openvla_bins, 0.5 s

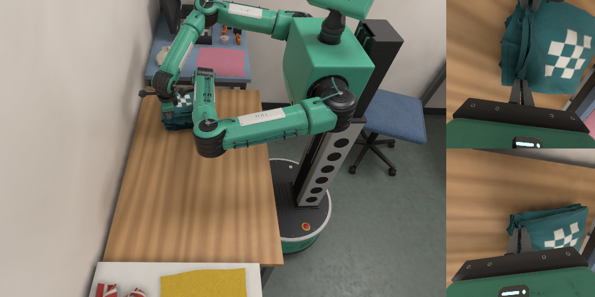R -241 -149 1315, -7 50 86, -24 -85 47, 5. L -108 -176 1353, -16 51 84, -23 -85 47, 4. Base. Camera 999, 5 -65 -76

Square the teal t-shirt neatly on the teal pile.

125 131 125 142 126 130 0 127 130 124 142 127 130 13 128 128 128
